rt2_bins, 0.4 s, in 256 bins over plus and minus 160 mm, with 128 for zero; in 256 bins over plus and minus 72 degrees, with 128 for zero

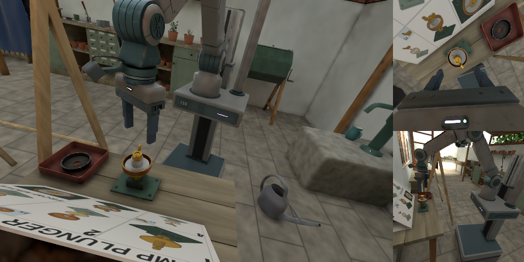R 621 0 185, 1 1 -100, -31 -95 -1, 75. Base. Camera 929 217 424, -83 -21 -51, -34 93 17

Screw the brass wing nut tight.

0 108 129 157 128 127 150 65 128 128 128
